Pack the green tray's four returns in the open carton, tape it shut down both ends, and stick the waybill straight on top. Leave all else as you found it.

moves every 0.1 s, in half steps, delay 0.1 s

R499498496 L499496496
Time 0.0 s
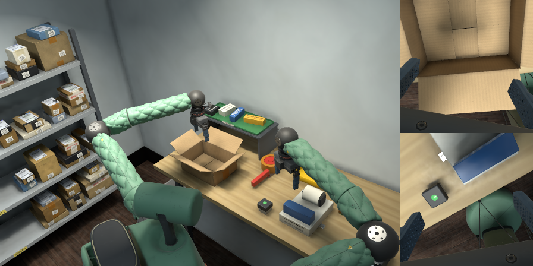C533 R555767548500600500545500411110e597732430 L465766650500600500545500411110e344724614

B500502501
B500506504
L497498499 B500513508
R496496501 B500520513
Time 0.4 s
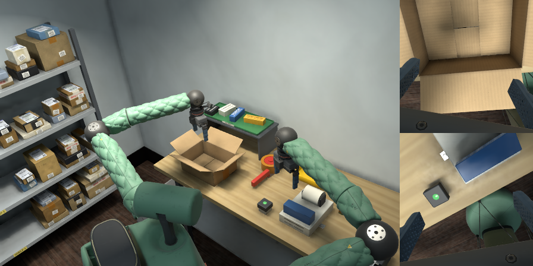C533 R553767550500600500546500411110e597732432 L463766651500600500546500411110e342724615

B500526517
B500531520
B500536523
B499542527
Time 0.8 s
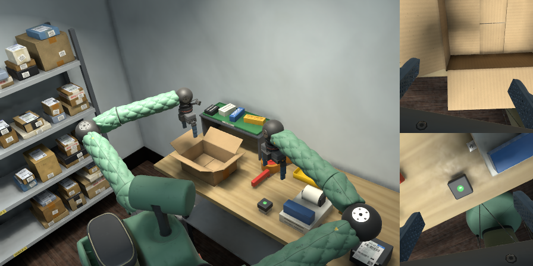C533 R542767567500600500550500413110e592732450 L446767663500600500550500414110e330724619

B499546530
B499549532
B499550533
B499552534
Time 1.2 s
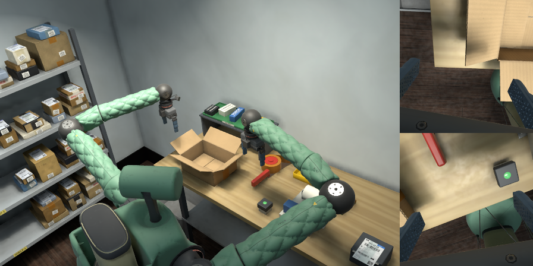C533 R522767594500600500558500418110e583732480 L418767681500600500558500418110e307724627

B499553535
B499552534
B499550533
B499550532
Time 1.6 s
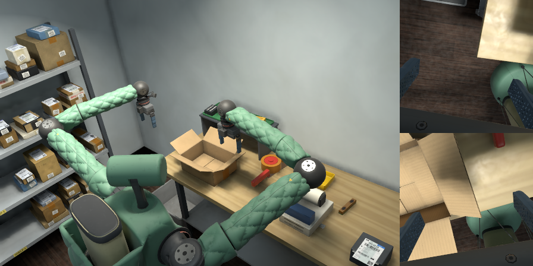C533 R497767621500600500565500424110e569732513 L385766698500600500566500424110e280724633

B499546530
B499542527
B499538525
B500532521
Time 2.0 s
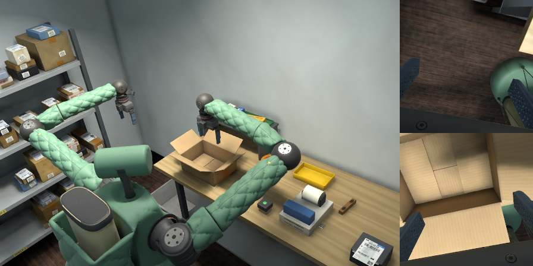C533 R473767643500600500572500430110e553732543 L354766710500600500572500430110e254724636

B500526517
B500520513
B500514509
B500507505
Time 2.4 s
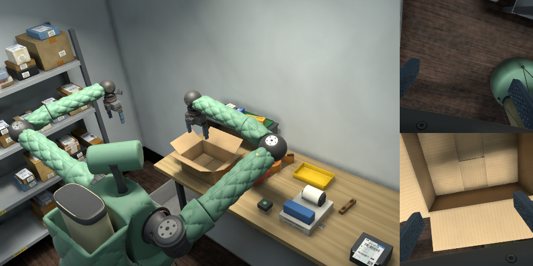C533 R459767654500600500575500434110e543732559 L338766715500600500575500434110e240724637

hold
hold
hold
hold
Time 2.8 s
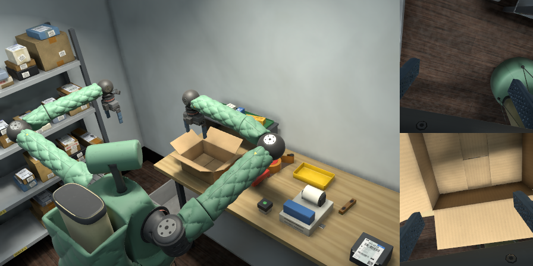C533 R458767655500600500575500434110e541732562 L336766715500600500575500434110e237724637

hold
E491501
E469502
E437505
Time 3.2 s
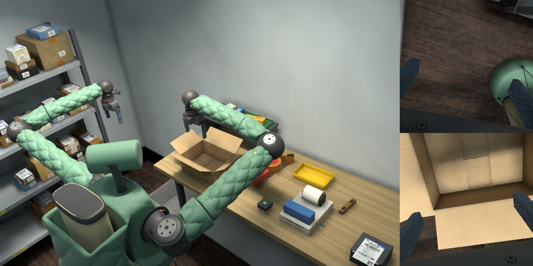C533 R457767655500600500575500434110e541732562 L336766716500600500575500434110e237724637

E404507
E376510
E358511
E354511
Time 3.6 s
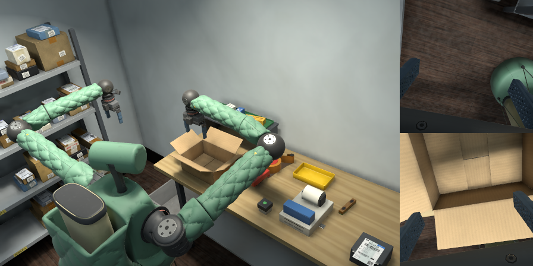C533 R458767655500600500575500434110e541732562 L336766716500600500575500434110e237724637

E362510
E383509
E415507
E450504
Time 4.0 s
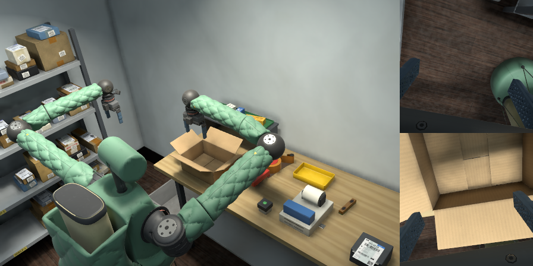C533 R458767655500600500575500434110e541732562 L336766716500600500575500434110e237724637

hold
hold
hold
hold
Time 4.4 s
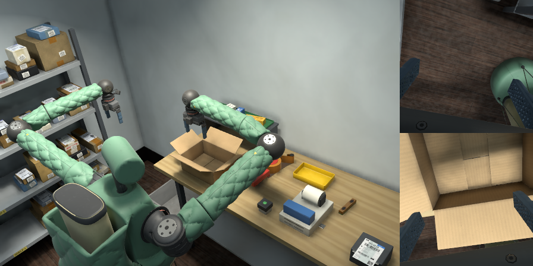C533 R458767655500600500575500434110e541732562 L336766716500600500575500434110e237724637

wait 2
Le503514515
Le500538525
Le499560536
Le498572540
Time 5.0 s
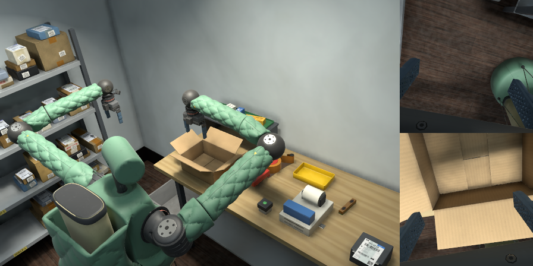C533 R458767655500600500575500434110e541732562 L336766715500600500575500434110e237726638

Le500574541
Le503574540
Le507568538
Le508554532
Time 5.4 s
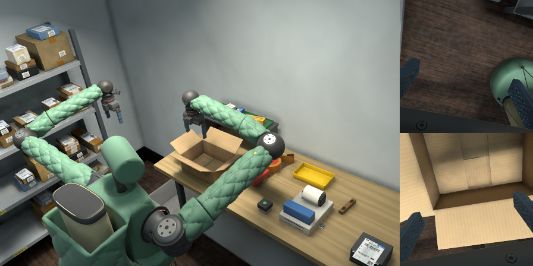C533 R457767655500600500575500434110e541732562 L336766716500600500575500434110e235740644

hold
hold
hold
R524496522500498500460 L534506491496500495460
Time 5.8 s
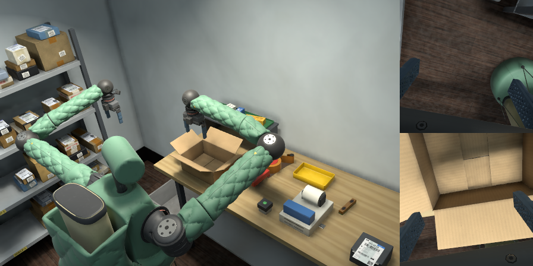C533 R458767655500600500575500434110e541732562 L336766716500600500575500434110e236745647

R547494547500498500460 L570516488490500490460
R555496558500498500460 L582522492488500489460
R542496544 L562516495491498491475
R531492531501498498474 L544510490493498492500
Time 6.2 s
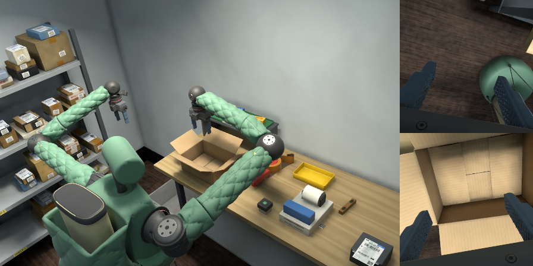C533 R466767664500600499576500435079e540734564 L349770715506600493575491435070e242758658

R528490524 L540506485495500493500e556604560
R528492524 L541506488494500494500e555580553
R535496535502498501500 L553512490492500493500e559566551
R553494557e482508529 L581518490490500490500e569568556
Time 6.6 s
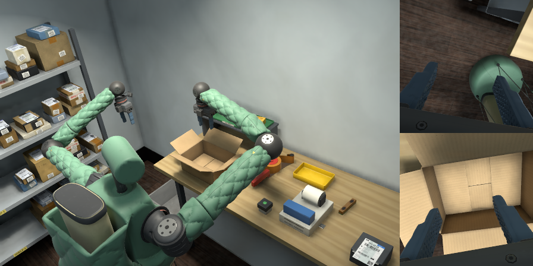C533 R472766671500600500577499436064e539734566 L358772713511599489575484436069e251776669

R570494572500496500500e475506537 L604524489487500486500e576556557
R576490578e470504543 L612522486487500486500e571530553
R574492577501496498500e465510547 L609516484489498487500e565514547
R572488576503496499500e459510550 L606506485490498490500e577518547
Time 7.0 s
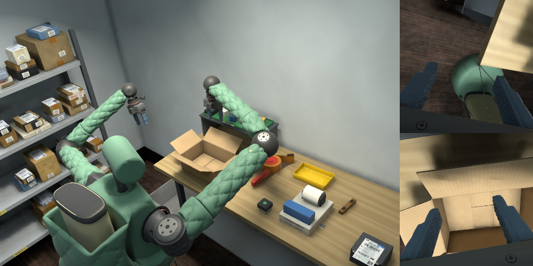C533 R487765686500600499578500438064e536735571 L379778711519596480573472438069e265785679

R572490573503496499500e453510556 L603500486493498492500e582514545
R576490578503496499500e446510562 L609496489e593514551
R576490578501496498500 L605488491e595498547
R572490573501496498500 L599480490504500502500e600492546
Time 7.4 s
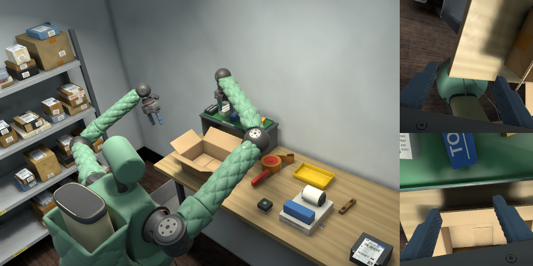C533 R502764703499600499580500440064e528735580 L402778709524594476573467440069e281787689

R561490563 L594472490506498506500e604494543
R535494535 L596468496508498507500
L599464502511498508500
L600466509510500510500e611458531
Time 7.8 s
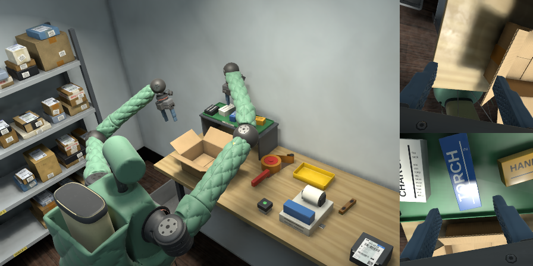C533 R513763714500600499581500441064e517735590 L422773709520596480574472439069e303785698

L596468516510500510500e586424522
Re480508519 L589472528511498508500e576408515
L591476538511498508500e579408509
L592480548511498508500e587404504
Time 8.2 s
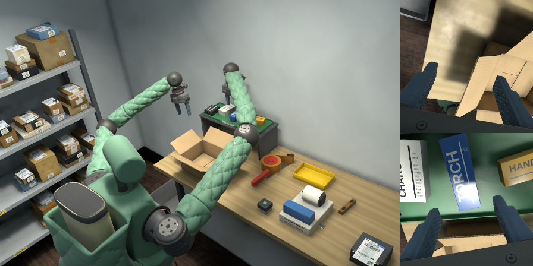C533 R512763714500600500581500441064e517735589 L443767714512598487577483438069e323771703

L591482554511500508500e588404498
L588484560511500508500e595408493
L587484561511498508500e608432491
L588486564511498508500e618462489
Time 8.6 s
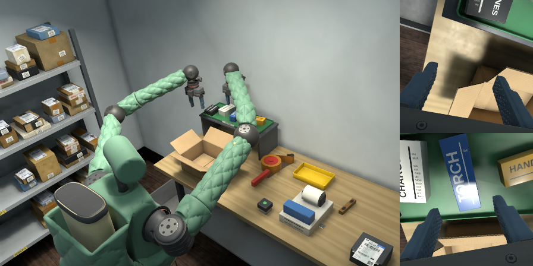C533 R513763714500600500581500441064e517735589 L462764726504600494578493437069e339750703

L578488557510500508500
L549494536507500504500
hold
L496498500
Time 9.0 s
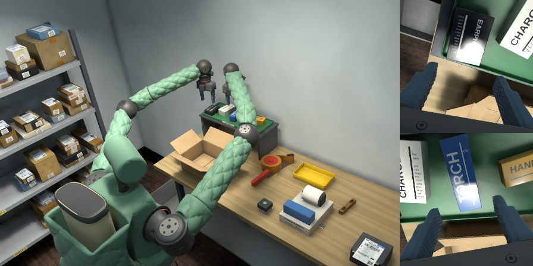C533 R513763714500600500581500441064e517735590 L475763735500600500578500438069e359743700

hold
hold
hold
R503498495 L502498496
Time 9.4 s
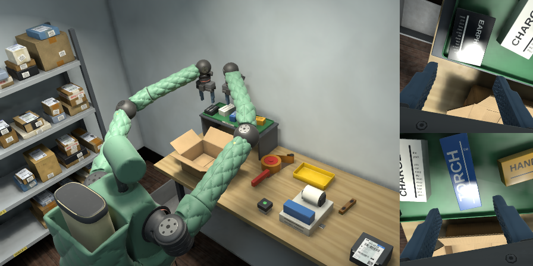C533 R512763714500600500581500441064e517734589 L475762735500600500578500438069e358743700

L502496496
R500494496
hold
hold
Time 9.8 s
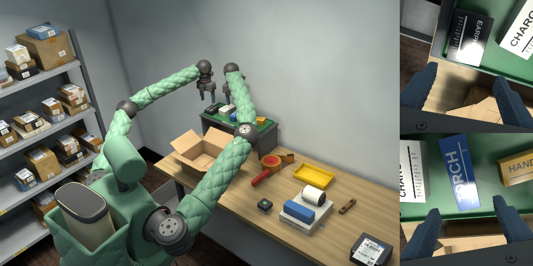C533 R513763714500600500581500441064e517734589 L475763735500600500578500438069e359743700

R503502499 L503502499
R513532514 L513530514
R522560526 L523558529502502501500
R519568524 L521568528
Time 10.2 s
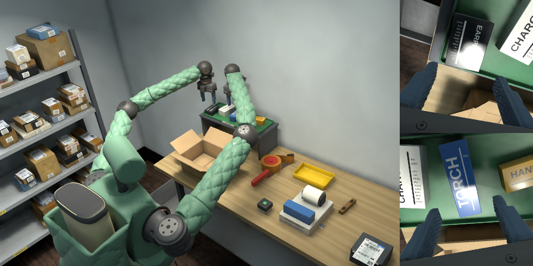C533 R514767716500600500581500441064e516736591 L477767737500600500578500437069e360744701

R511558513502498501500 L512558516500502500500e526528503
R503544499 L504544502
R499534493 L498534495
R499520493 L498520495
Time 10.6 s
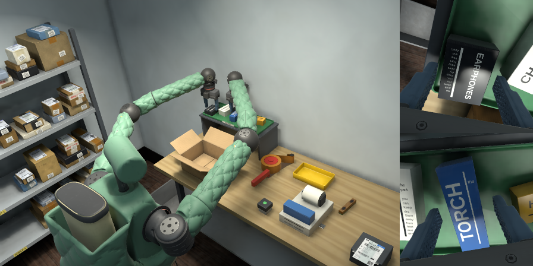C533 R517779719500600500581500442064e516743593 L479779741500600500577500436069e361749701

hold
L501498498
R499498497500500500467 L500498496500500500482
L500496496
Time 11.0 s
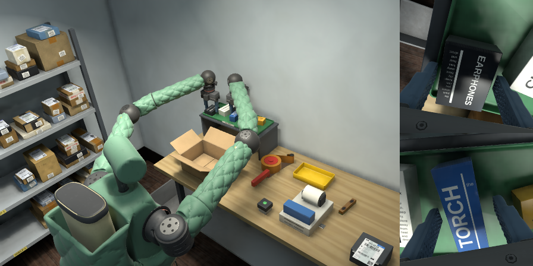C533 R517782719500600500581500442064e517745592 L479782741500600500577500437069e361751702

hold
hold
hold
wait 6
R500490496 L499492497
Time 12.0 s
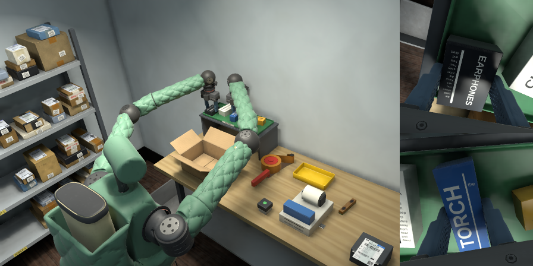C533 R517782719500600500581500442037e517745593 L479782741500600500577500437057e361751702

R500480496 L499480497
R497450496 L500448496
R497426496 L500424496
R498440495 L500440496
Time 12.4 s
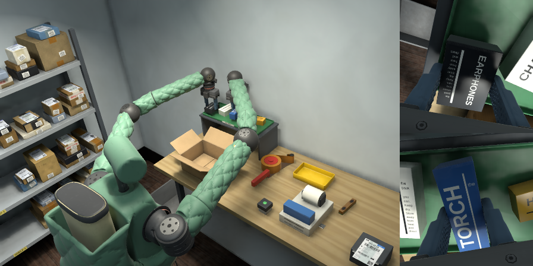C533 R516775720500600500581500442037e516742593 L479775741500600500577500436058e361750701

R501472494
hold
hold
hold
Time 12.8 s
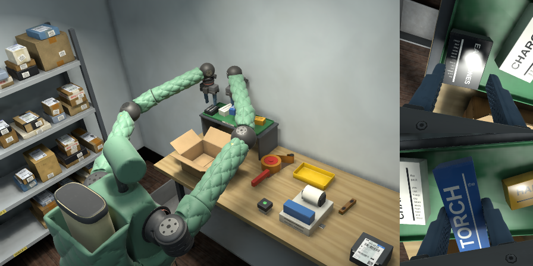C533 R517770719500600500581500442037e514739594 L479770741500600500577500436051e363747701

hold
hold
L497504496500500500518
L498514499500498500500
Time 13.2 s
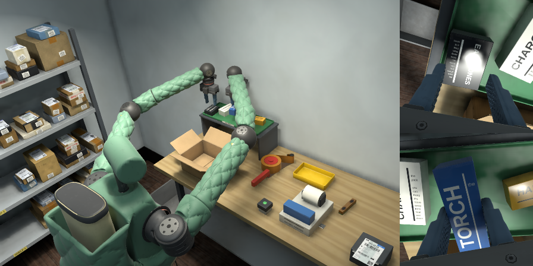C533 R516770719500600500581500442037e514739593 L479770741500600500577500437051e363747701

R500498496 L498512499
hold
hold
L501498494
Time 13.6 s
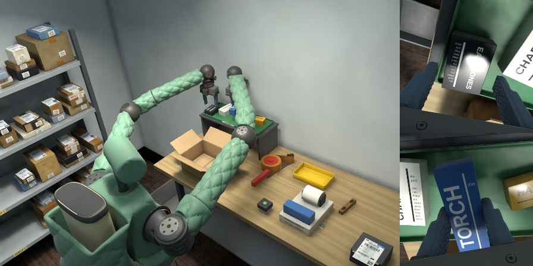C533 R517771719500600500581500442037e514739593 L479773741500600500578500437069e362748701

L500512496
L499530497
L501538498
L501536498
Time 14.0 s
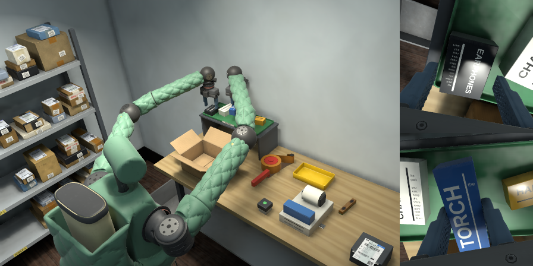C533 R517770719500600500581500442037e514739593 L479777741500600500578500437069e362750701

L499520497
hold
hold
L500496496500500500482
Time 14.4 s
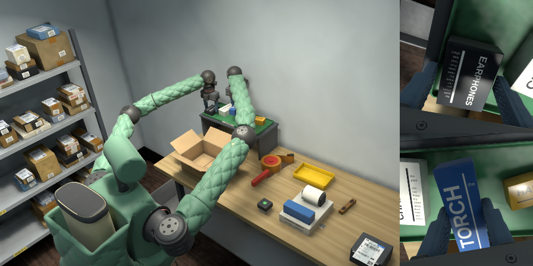C533 R517770719500600500581500442037e514739593 L479781741500600500578500437069e361753702

hold
hold
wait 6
L499492497
L499482497
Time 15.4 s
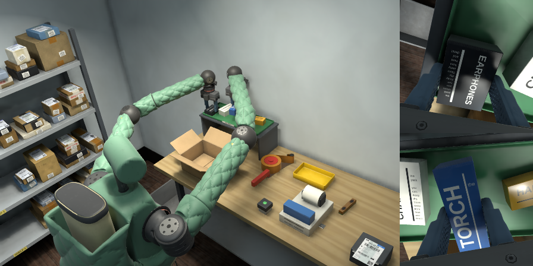C533 R517770719500600500581500442037e514739593 L479781741500600500578500437057e361753702

L500450496e524480493
L500424496
L500436496
L500474496
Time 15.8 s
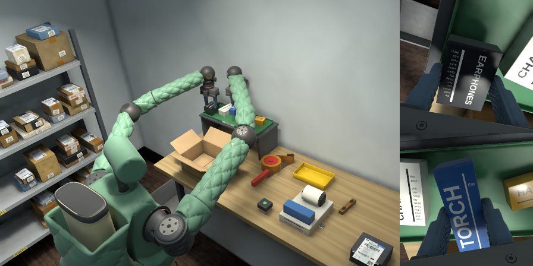C533 R517770719500600500581500442037e514739593 L479773741500600500578500437057e362748701

hold
hold
hold
L500494496
